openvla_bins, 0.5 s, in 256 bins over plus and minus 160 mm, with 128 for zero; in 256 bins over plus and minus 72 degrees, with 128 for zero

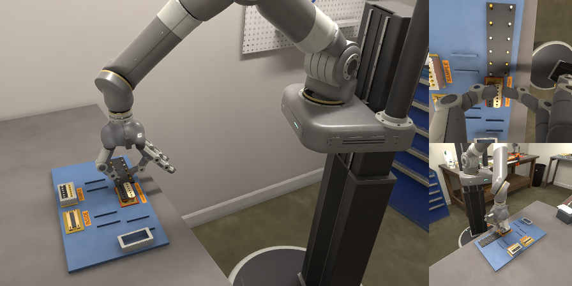R -242 89 1080, -2 86 51, 91 -19 37, 9, tips 0 -18 157, 30 119 162, 0 14 159, -30 119 162. Base. Camera 1566, 4 -86 -51

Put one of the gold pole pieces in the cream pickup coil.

130 134 152 127 127 130 9 128 128 128 128 128 128 128 128 128 128 128 127 128 128 128
